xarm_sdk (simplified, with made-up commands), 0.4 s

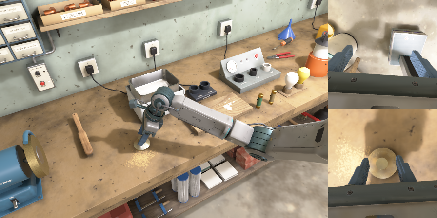R 666 -459 44, 45 16 -88, 34 -94 0, 50. L 451 378 308, 0 0 -100, 0 -100 0, 110. Camera 359 88 703, 26 -72 -64, -95 -29 -6
right.set_servo_cartesian([666.4, -459.0, 44.2, 180.0, -28.3, 20.1])
right.set_gripper_position(384)
left.set_servo_cartesian([450.7, 378.3, 307.5, -180.0, 0.1, 0.0])
left.set_gripper_position(850)

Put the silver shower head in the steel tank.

right.set_servo_cartesian([665.6, -459.1, 39.0, 180.0, -28.3, 19.9])
right.set_gripper_position(0)
left.set_servo_cartesian([450.1, 378.2, 307.7, -180.0, 0.1, 0.0])
